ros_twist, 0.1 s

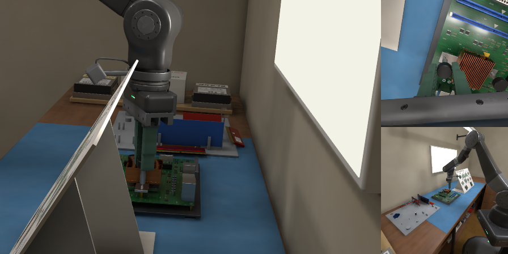R 401 -464 844, 0 0 -100, 17 98 0, 22. Base. Camera -110 -1315 1171, 56 79 -26, 83 -56 7

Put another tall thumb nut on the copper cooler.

twist: {linear: {x: 0.000, y: 0.000, z: 0.000}, angular: {x: 0.00, y: 0.00, z: 0.00}}
gripper: {position: 0.009}
cmd_vel: {linear: {x: 0.000, y: 0.000}, angular: {z: 0.00}}
